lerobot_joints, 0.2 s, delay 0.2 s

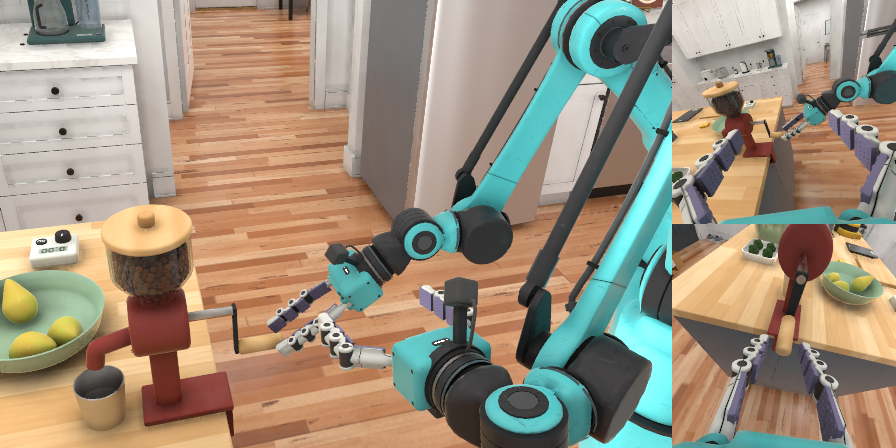R joints -40 49 157 10 36 168, 553 292 1018, 56 60 -58, 73 -68 0, 45. L joints 72 22 148 77 109 87, 358 414 1231, 78 -59 -21, -60 -80 1, 116. Torso joints 289. Camera 136 964 1696, 38 -76 -52, -88 -47 4
{"right_j1.pos": -39.8, "right_j2.pos": 48.9, "right_j3.pos": 157.3, "right_j4.pos": 9.7, "right_j5.pos": 35.6, "right_j6.pos": 168.0, "right_grip.pos": 39, "left_j1.pos": 71.7, "left_j2.pos": 22.1, "left_j3.pos": 148.2, "left_j4.pos": 77.5, "left_j5.pos": 108.5, "left_j6.pos": 86.7, "left_grip.pos": 100, "t1.pos": 288.5}

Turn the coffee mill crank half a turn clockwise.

{"right_j1.pos": -40.3, "right_j2.pos": 56.0, "right_j3.pos": 156.1, "right_j4.pos": 9.0, "right_j5.pos": 35.6, "right_j6.pos": 168.9, "right_grip.pos": 35, "left_j1.pos": 71.8, "left_j2.pos": 22.0, "left_j3.pos": 148.2, "left_j4.pos": 77.5, "left_j5.pos": 108.6, "left_j6.pos": 86.6, "left_grip.pos": 100, "t1.pos": 288.6}
